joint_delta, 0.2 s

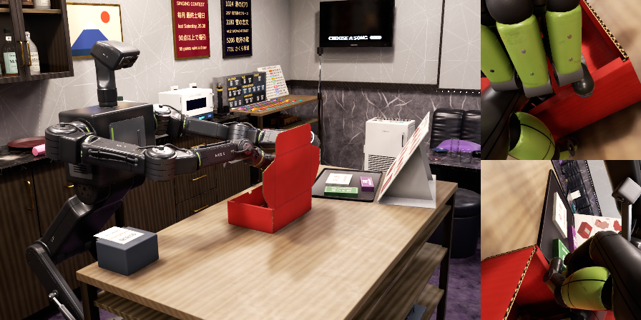R joints 79 -14 -86 59 65 -33 -20, 524 296 79, 50 22 -84, -4 97 23, 0, tips 35 64 104, 21 45 61, 5 40 64, -10 38 59, -22 37 55. L joints 69 41 -58 51 103 -88 -82, 562 298 17, 1 -1 -100, -4 100 -1, 23, tips 15 -27 125, 21 -64 124, 4 -66 125, -12 -68 122, -28 -69 109. Torso joints 348. Base. Camera 1269 -1195 592, -51 83 -25, 86 52 -3

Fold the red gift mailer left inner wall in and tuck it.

R507494498498492488504500t511482510i500498501m500500500r500500500l500500501 L497497497495495503496504t500500500i500494502m500498501r500500500l500500500 B500500500
